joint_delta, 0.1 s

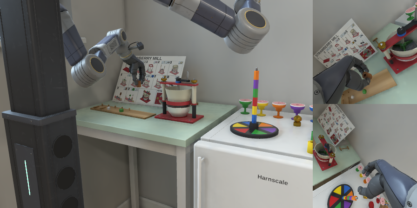R joints 58 64 -47 85 65 -89 -16, 546 -341 1203, 0 0 -100, 91 42 0, 40, tips 15 19 124, 24 75 125, 7 74 125, -10 40 66, -21 39 59. L joints -63 32 71 100 -21 -73 -17, 515 135 1018, 0 0 -100, -100 1 0, 13, tips 15 -33 124, 24 -63 125, 6 -61 125, -10 -41 57, -22 -41 51. Torso joints 752. Base. Camera -564 -655 1218, 82 53 -23, 53 -85 -3

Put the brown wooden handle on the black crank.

R500500500501500500500501t500500500i500500500m500500500r500500500l500500500 L494567451490418472535487t500486496i499506498m500507497r499499499l500500500
